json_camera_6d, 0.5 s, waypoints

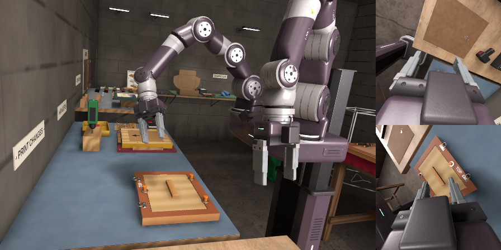R -114 40 878, 18 93 -33, -92 28 28, 49. L 196 114 596, -1 100 6, -87 2 -50, 83. Base. Camera 1310, 10 -97 -22
{"right": {"position": [-0.114, 0.040, 0.878], "rotation": [-0.354, -0.255, -0.900, -0.918, 0.279, 0.282], "gripper": 0.049}, "left": {"position": [0.196, 0.114, 0.596], "rotation": [0.499, 0.055, -0.865, -0.866, 0.016, -0.499], "gripper": 0.083}, "base": [0.000, 0.000, 0.000]}

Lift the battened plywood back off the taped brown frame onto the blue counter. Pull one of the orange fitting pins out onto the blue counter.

{"right": {"position": [-0.132, 0.071, 0.870], "rotation": [0.004, -0.329, -0.944, -0.977, 0.202, -0.074], "gripper": 0.041}, "left": {"position": [0.168, 0.120, 0.608], "rotation": [0.158, 0.004, -0.987, -0.985, -0.064, -0.158], "gripper": 0.079}, "base": [0.000, 0.000, 0.000]}
